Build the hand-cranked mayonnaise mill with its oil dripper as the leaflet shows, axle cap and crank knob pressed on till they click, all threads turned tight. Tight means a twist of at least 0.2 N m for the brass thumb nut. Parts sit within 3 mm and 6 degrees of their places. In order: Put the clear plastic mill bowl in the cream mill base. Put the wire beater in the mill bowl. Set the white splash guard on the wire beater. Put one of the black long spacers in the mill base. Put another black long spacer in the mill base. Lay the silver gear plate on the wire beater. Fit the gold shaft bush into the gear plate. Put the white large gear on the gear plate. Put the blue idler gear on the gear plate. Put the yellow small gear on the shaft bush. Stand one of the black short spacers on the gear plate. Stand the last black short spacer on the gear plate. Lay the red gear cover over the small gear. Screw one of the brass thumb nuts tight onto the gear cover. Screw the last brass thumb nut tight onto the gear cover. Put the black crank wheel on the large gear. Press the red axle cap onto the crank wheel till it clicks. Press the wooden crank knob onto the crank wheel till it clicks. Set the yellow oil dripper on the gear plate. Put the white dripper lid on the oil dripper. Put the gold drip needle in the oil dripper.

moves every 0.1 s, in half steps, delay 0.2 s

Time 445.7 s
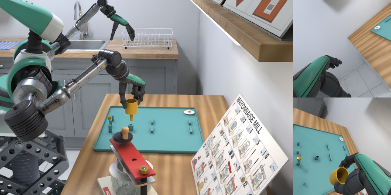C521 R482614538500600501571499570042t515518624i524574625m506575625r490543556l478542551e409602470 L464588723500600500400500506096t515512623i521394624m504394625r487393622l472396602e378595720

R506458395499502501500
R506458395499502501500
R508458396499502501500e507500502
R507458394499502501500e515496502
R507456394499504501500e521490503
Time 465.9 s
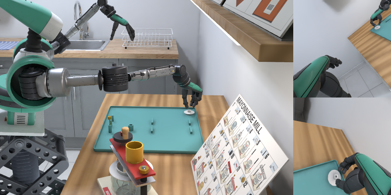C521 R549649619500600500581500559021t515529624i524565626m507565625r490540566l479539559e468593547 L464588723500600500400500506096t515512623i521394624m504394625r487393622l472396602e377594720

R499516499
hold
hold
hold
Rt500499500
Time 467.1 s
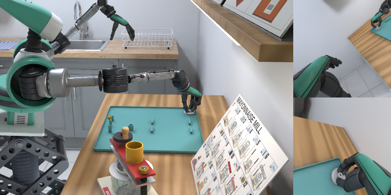C521 R548654620500600500581500559012t515533624i524559626m507560626r490540566l479539559e468595548 L464588723500600500400500506096t515512623i521394624m504394625r487393622l472396602e377594720

Rt500505498i499497498m500497498r500500499
Rt501509497i499495498m500494498r500500497l500500498
Rt501512496i499494498m499494498
Rr500500497l501500497
Ri498494498r500500497
Rm500495498l501501498
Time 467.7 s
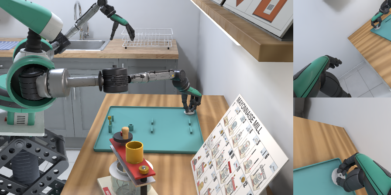C521 R548654620500600500581500559009t515535624i524557626m506559625r490540564l478540558e468595548 L464588723500600500400500506096t515512623i521394624m504394625r487393622l472396602e377594720

Rt501510497r500500497l500500498
hold
Rr500500497l500500498
R500490500
R500474497
R494458481t501509497i499495498m500496498r499501498l500501498
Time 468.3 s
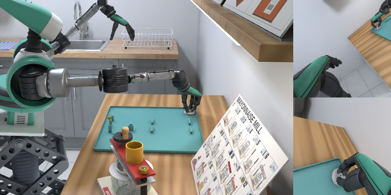C521 R548654620500600501581500559008t515535624i523557625m506559625r491540560l479540554e468595548 L464588723500600500400500506096t515512623i521394624m504394625r487393622l472396602e377594720

R483456454t500507498i500496499m500497499
R471462426t500508498m500496499
R465466407t501509497i499495498m500496498r500502499l500501499
R463468399t501510497m500495498e476468390
R462468397500502503500t501511497m500494497e466476391
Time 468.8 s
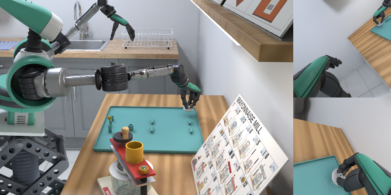C521 R545646612500600500581500559008t515535624i524557626m506559625r490541557l478541551e467589536 L464588723500600500400500506096t515512623i521394624m504394625r487393622l472396602e377594720

R462468397e460482399
R462468397m500495498
R463464396500502500500t502511497
R460472396
R463468396
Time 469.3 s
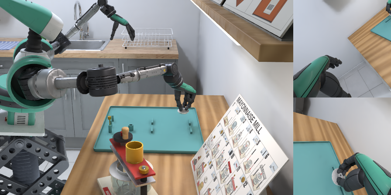C521 R537639589500600500582500558008t514535624i524557625m506559625r490543556l478542551e459584509 L464588723500600500400500506096t515512623i521394624m504394625r487393622l472396602e377594720

R462468397500500503500
R463468396
R463468396500502503500
R463468396
R463468396500502500500
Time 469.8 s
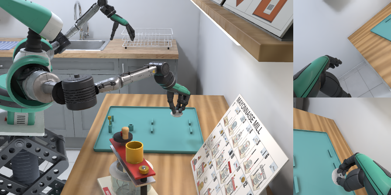C521 R526631560500600501582499557008t515535624i524557625m506559625r490543556l478542551e444587489 L464588723500600500400500506096t515512623i521394624m504394625r487393622l472396602e377594720

R462468397
R463468396
R463468396
R462468395499502501500
R462468395e449526482
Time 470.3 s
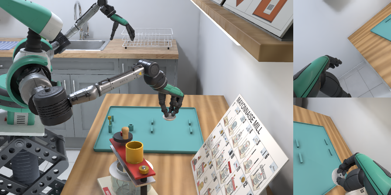C521 R516623534500600502583499556008t515535624i524557625m506559625r490543556l478542551e427593476 L464588723500600500400500506096t515512623i521394624m504394625r487393622l472396602e377594720

R463468396e455528486
R465468395500502503500e462526491
R465466395e466520493
R463466396e472516496
R462468395500500500500e478514496
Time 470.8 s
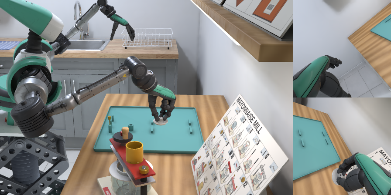C521 R507615508500600501584499554008t515535624i524557625m506559625r490543556l478542551e414599471 L464588723500600500400500506096t515512623i521394624m504394625r487393622l472396602e378595720

R462468395500502500500e485512498
R462470395
R464468398499502501500
R463468396
R464476400
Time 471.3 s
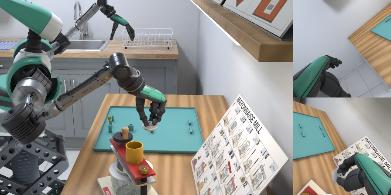C521 R498608484500600502584499553008t515535624i524557625m506559625r490543556l478542551e408603470 L464588723500600500400500506096t515512623i521394624m504394625r487393622l472396602e377594720

R467494409499502501500
R473508425
R482510444
R489506467
R495502486
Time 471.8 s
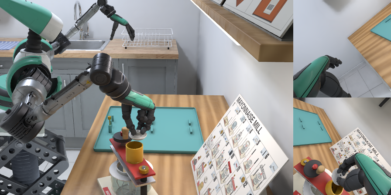C521 R488604458499600502585499552008t515535624i524557625m506559625r490543556l478542551e407602470 L464588723500600500400500506096t515512623i521394624m504394625r487393622l472396602e377594720

hold
hold
hold
R499506501497500497500
R497514503496500496500
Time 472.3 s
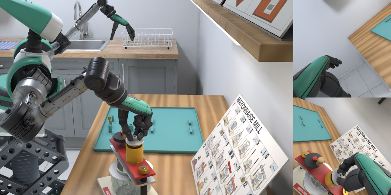C521 R487605454499600502585500552008t515535624i524557625m506559625r490543556l478542551e407602470 L464588723500600500400500506096t515512623i521394624m504394625r487393622l472396602e377594720

R496516501
R499512501499500499500
R500508500
hold
hold
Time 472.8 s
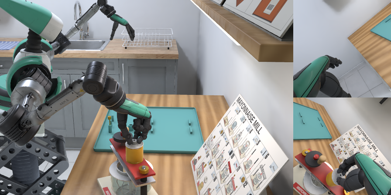C521 R486608454501600500585499552008t515535624i524557625m506559625r490543556l478542551e405604470 L464588723500600500400500506096t515512623i521394624m504394625r487393622l472396602e377594720

Rt502508497i499496499
Rt501503499i500499499m500498499
Rt500499500i500501500m500501500
Rt500499500i500501500m500502500
Rt500498500i500502500m500502500
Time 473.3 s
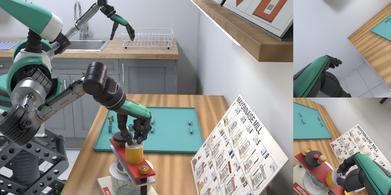C521 R486608454501600500585499552009t515535624i524557625m507559625r490543556l478542551e404604470 L464588723500600500400500506096t515512623i521394624m504394625r487393622l472396602e377594720

Rt500497500i500502500m500502500
Rt500494500i500506500m500505500r500499501l500499501
Rt500493500m500504500r500497503
Rt501494501r500498506l501498505
Rt501495501r500499504l501499504
Rr500500503
Rt500501500r500500502l500499504
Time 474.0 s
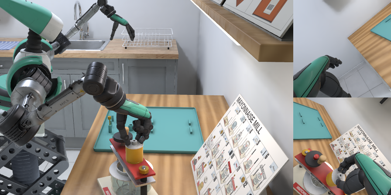C521 R487608454501600500585499552021t514529624i524564625m507565625r490540558l478541552e404604470 L464588723500600500400500506096t515512623i521394624m504394625r487393622l472396602e377594720

Rr500500502l500499504
Rt500503500r500500502
Rr500500502
R500496500t500503500m500499500r500500502
R500482500r500500502e513498502
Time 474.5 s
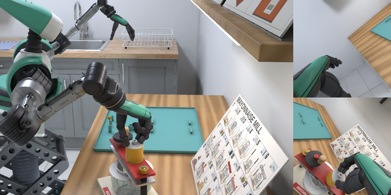C521 R486608454501600500585499552024t515527625i524565625m507566625r490540564l478539559e404604470 L464588723500600500400500506096t515512623i521394624m504394625r487393622l472396602e377594720

R498466507500498500500
R492464536500490500500
R484474569500480500500
R477486594500474500500
R473494605500472500500
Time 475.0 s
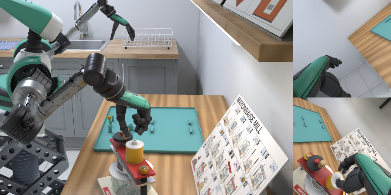C521 R486602459501600500583499556020t515529625i524565625m507565625r490540566l478539559e406603470 L464588723500600500400500506096t515512623i521394624m504394625r487393622l472396602e377594720

R473508608501470501500e484520501
R474518606501470501500e486526502
R474528606501470501500
R474536606501470501500
R474538606503470500500
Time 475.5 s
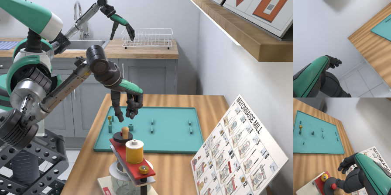C521 R479603485501600499566500575020t515529625i524565625m507565625r490540566l478539559e402607470 L464588723500600500400500506096t515512623i521394624m504394625r487393622l472396602e377594720

R473538605503470500500e486516502
R473538605501472501500e494516503
R475538603501472501500
R475538603503470500500
R473540605503470500500
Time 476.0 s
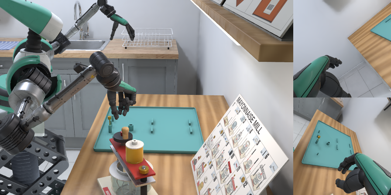C521 R473613511501600499545501589020t515529625i524565625m507565625r490540566l478539559e399611470 L464588723500600500400500506096t515512623i521394624m504394625r487393622l472396602e377594720

R474538606503470500500
R474538606501472501500e527488500
R473538605501472501500
R475538603503470500500
R475538603503470500500
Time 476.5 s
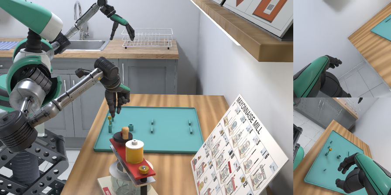C521 R467622535501600499523500597020t515529625i524565625m507565625r490540566l478539559e402609470 L464588723500600500400500506096t515512623i521394624m504394625r487393622l472396602e377594720

R475536603503472500500
R475534595501474501500
R478530584503476500500
R484524566501482499500
R489516545501488499500
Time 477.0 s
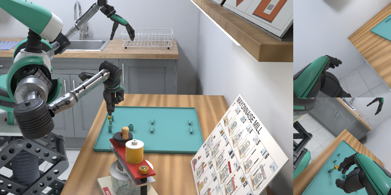C521 R460632563499600499496501600020t515529625i524565625m507565625r490540566l478539559e415600472 L464588723500600500400500506096t515512623i521394624m504394625r487393622l472396602e377594720

R494508524
hold
hold
hold
R497512497
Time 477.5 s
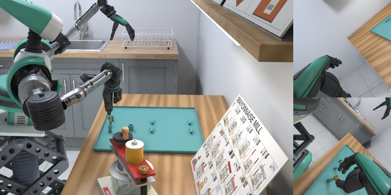C521 R459635571500600500489500599020t515529625i524565625m507565625r490540566l478539559e424595475 L464588723500600500400500506096t515512623i521394624m504394625r487393622l472396602e377594720

R499524496
R499530496500498500500
R500526497
R500516500
hold
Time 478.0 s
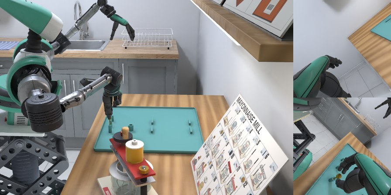C521 R458639570500600500488500599020t515529625i524565625m507565625r490540566l478539559e423596474 L464588723500600500400500506096t515512623i521394624m504394625r487393622l472396602e377594720

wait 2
Rt500505500i500495500m500495500
hold
Rt500505500i500495500m500494500
Rt500505500i500495500m500494500
Rt500501500i500495500m500499500
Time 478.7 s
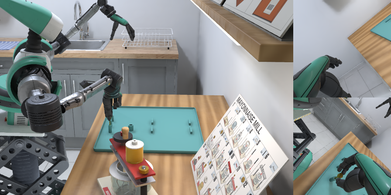C521 R458641570500600500488500599016t515532625i524562625m507562626r490540566l478539559e423596474 L464588723500600500400500506096t515512623i521394624m504394625r487393622l472396602e377594720

Ri500494500
Ri499494500
Rt500506498i499499499m500496498
Rt501511497i499498498m499494498r500501498l501501498
Rt501510497i499499498r500500497
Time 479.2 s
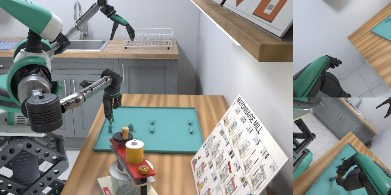C521 R458641570500600500488500599009t515534625i525555626m507559626r490540566l478539559e423596474 L464588723500600500400500506096t515512623i521394624m504394625r487393622l472396602e377594720

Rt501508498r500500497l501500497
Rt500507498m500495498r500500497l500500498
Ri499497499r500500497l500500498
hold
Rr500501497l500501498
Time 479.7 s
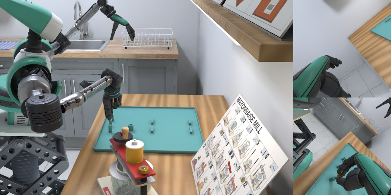C521 R458641570500600500488500599007t516536625i524556625m506558626r490540563l479539556e423596474 L464588723500600500400500506096t515512623i521394624m504394625r487393622l472396602e377594720

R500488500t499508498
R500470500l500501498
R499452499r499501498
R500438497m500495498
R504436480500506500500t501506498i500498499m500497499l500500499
